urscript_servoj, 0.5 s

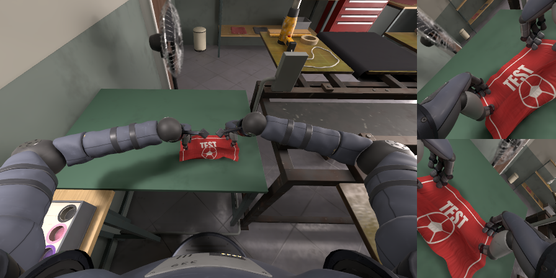R joints 64 39 -82 107 39 -67 57, 537 -97 16, -4 -1 -100, 96 29 -4, 25, tips 15 26 124, 22 67 125, 4 67 125, -12 68 122, -27 70 109. L joints 64 37 -83 111 34 -77 72, 520 92 17, -4 1 -100, -99 9 4, 26, tips 15 -26 124, 22 -65 126, 4 -68 125, -12 -67 122, -27 -70 109. Torso joints 691. Base. Head 0 52. Camera 124 0 556, 62 0 -79, 0 -100 0
servoj([1.1111, 0.6795, -1.4298, 1.8688, 0.6882, -1.1624, 0.9953]) # right
rq_move(188) # right
set_thumb([0.015, 0.026, 0.124]) # right
set_index([0.022, 0.067, 0.125]) # right
set_middle([0.004, 0.067, 0.125]) # right
set_ring([-0.012, 0.068, 0.122]) # right
set_little([-0.027, 0.070, 0.109]) # right
servoj([1.1086, 0.6400, -1.4545, 1.9345, 0.5928, -1.3375, 1.2593]) # left
rq_move(187) # left
set_thumb([0.015, -0.026, 0.124]) # left
set_index([0.022, -0.065, 0.126]) # left
set_middle([0.004, -0.068, 0.125]) # left
set_ring([-0.012, -0.067, 0.122]) # left
set_little([-0.027, -0.070, 0.109]) # left
set_torso([0.691])
set_base([0.000, 0.000, 0.0000])
set_head([-0.0004, 0.9074])

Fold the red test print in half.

servoj([1.1000, 0.6492, -1.4114, 1.8325, 0.6450, -1.2270, 1.0993]) # right
rq_move(182) # right
set_thumb([0.016, 0.026, 0.124]) # right
set_index([0.021, 0.068, 0.126]) # right
set_middle([0.004, 0.069, 0.126]) # right
set_ring([-0.012, 0.067, 0.122]) # right
servoj([1.1535, 0.6207, -1.4658, 1.7878, 0.6873, -1.1719, 1.0645]) # left
rq_move(180) # left
set_thumb([0.015, -0.026, 0.125]) # left
set_index([0.022, -0.069, 0.126]) # left
set_middle([0.004, -0.069, 0.126]) # left
set_ring([-0.012, -0.068, 0.122]) # left
set_little([-0.028, -0.070, 0.109]) # left
set_base([0.000, 0.000, -0.0001])
set_head([-0.0031, 0.9068])
